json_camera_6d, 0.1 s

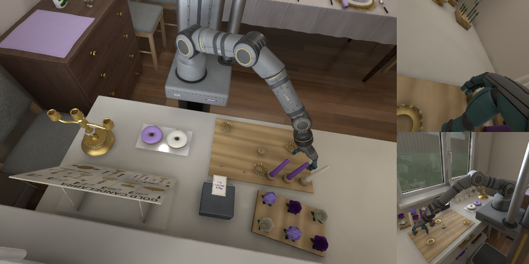R 440 119 852, -6 52 85, 66 66 -36, 66, tips 13 0 105, 18 79 105, 3 78 105. Base. Camera 1597, 5 -52 -86
{"arm": {"position": [0.440, 0.119, 0.852], "rotation": [0.749, -0.544, 0.378, 0.660, 0.661, -0.357], "gripper": 0.066, "thumb": [0.013, 0.000, 0.105], "index": [0.018, 0.079, 0.105], "middle": [0.003, 0.078, 0.105]}, "base": [0.000, 0.000, 0.000]}

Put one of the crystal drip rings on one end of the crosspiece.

{"arm": {"position": [0.438, 0.101, 0.861], "rotation": [0.777, -0.514, 0.363, 0.626, 0.685, -0.372], "gripper": 0.064, "thumb": [0.013, 0.003, 0.105], "index": [0.018, 0.076, 0.105], "middle": [0.003, 0.077, 0.105]}, "base": [0.000, 0.000, 0.000]}
